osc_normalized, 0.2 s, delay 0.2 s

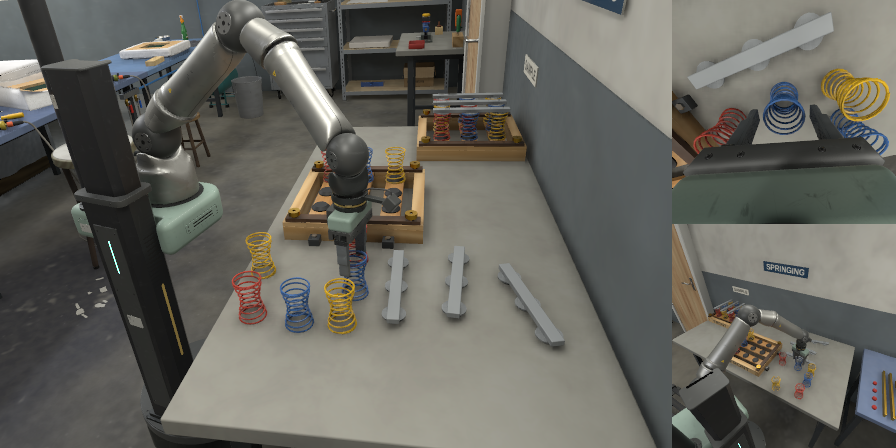R -77 -565 84, 0 0 -100, -100 0 0, 73. Base. Camera -841 -911 628, 79 39 -48, 41 -91 -6

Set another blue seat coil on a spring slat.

[0.000, 0.001, -0.005, 0.000, 0.000, 0.000, -0.32, 0.000, 0.000, 0.000]
